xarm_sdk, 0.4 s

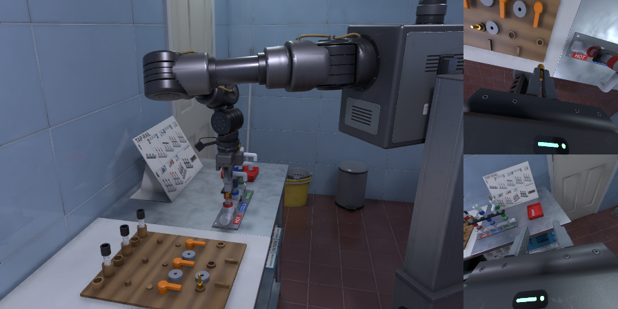R 605 -214 294, 66 67 -35, 71 -70 0, 48. L 314 422 219, 0 0 -100, 82 -57 0, 6. Camera -646 788 682, 88 -35 -33, -37 -93 -1
right.set_servo_cartesian([604.9, -214.4, 293.9, 179.4, -69.8, 46.0])
right.set_gripper_position(369)
left.set_servo_cartesian([313.7, 422.0, 219.3, 179.8, 0.2, 55.3])
left.set_gripper_position(49)

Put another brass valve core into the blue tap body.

right.set_servo_cartesian([604.6, -214.7, 293.9, 179.5, -69.8, 45.9])
left.set_servo_cartesian([390.9, 353.3, 273.1, 180.0, 0.3, 55.3])
left.set_gripper_position(3)
